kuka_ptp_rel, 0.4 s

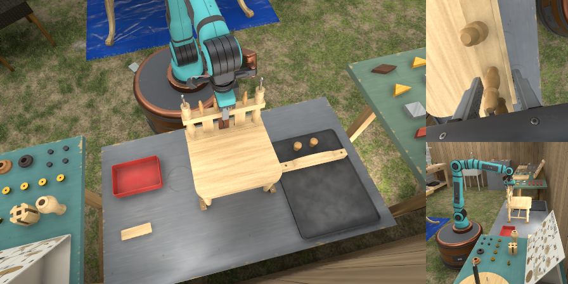R joints 61 3 99 0 77 -84, 370 -547 310, 0 0 -100, -41 91 0, 43. Base. Camera 460 -1000 970, -13 45 -88, 98 18 -6

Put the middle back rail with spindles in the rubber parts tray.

PTP_REL {A1 -0.01, A2 -0.13, A3 0.16, A4 -0.09, A5 -0.47, A6 0.03}
GRIP(34.7)
